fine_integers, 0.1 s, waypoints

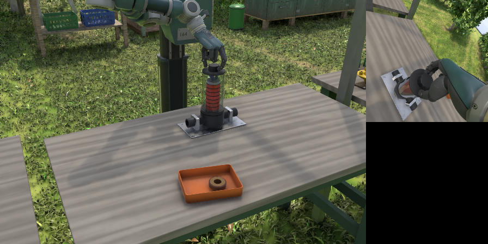R 385 -10 262, 0 0 -100, 82 57 1, 48, tips 15 15 125, 24 78 125, 6 78 125, -10 40 66, -22 39 59. Base. Camera 1605 -613 738, -82 32 -47, 37 93 -1
38512,-1000,26154,14595,27790,70,4836,1500,1503,12452,2376,7837,12544,586,7842,12498,-996,4015,6590,-2153,3871,5937,0,0,0

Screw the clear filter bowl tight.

38566,-910,26269,14065,28164,129,4874,1516,1512,12454,2378,7869,12546,584,7879,12593,-1002,4016,6549,-2078,3959,5924,-23,-18,3
